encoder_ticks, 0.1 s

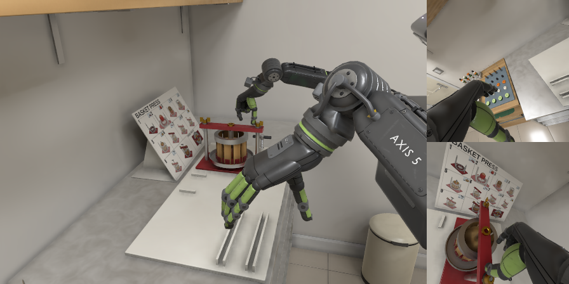R joints 87 87 -73 103 63 -83 56, 444 -531 206, 0 1 -100, 75 -66 -1, 32, tips 19 13 125, 15 76 125, 6 44 74, -10 40 66, -21 39 60. L joints 112 65 -74 124 86 -96 58, 405 247 317, 0 -1 -100, -100 -1 0, 96, tips 15 12 123, 21 -106 124, 4 -106 125, -13 -107 122, -28 -104 102. Torso joints 428. Base. Camera 436 693 626, 10 -92 -39, -99 -10 -4
3038,3035,1223,3217,2761,1099,2682,32,19,13,125,15,76,125,6,44,74,-10,40,66,-21,39,60,3320,2788,1212,3457,3031,958,2712,96,15,12,123,21,-106,124,4,-106,125,-13,-107,122,-28,-104,102,428,0,0,2048

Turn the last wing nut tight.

3033,3069,1226,3224,2771,1116,2661,24,17,21,124,15,76,125,6,44,74,-10,40,66,-21,39,59,3321,2788,1212,3457,3032,957,2712,96,15,12,123,21,-106,124,4,-106,125,-13,-107,122,-28,-104,102,427,0,0,2048
